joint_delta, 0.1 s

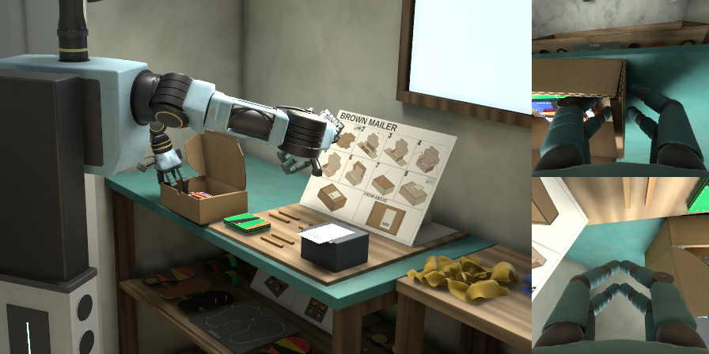R joints 45 71 -53 86 119 -49 -150, 566 -324 1005, 47 61 -64, -79 61 0, 0, tips 19 -6 131, 19 7 130, -19 6 130, -19 -7 130. L joints 65 16 -82 66 73 -66 -78, 558 17 882, 11 -26 -96, 61 78 -14, 19, tips 19 19 131, 19 -17 131, -19 -18 130, -19 18 130. Torso joints 773. Base. Camera -1336 -968 1561, 90 34 -28, 35 -93 2

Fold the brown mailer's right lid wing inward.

Rt500502499i500496499m500497499r500503499 L498500499500497504501502t500500501i500498501m500499501r500501501
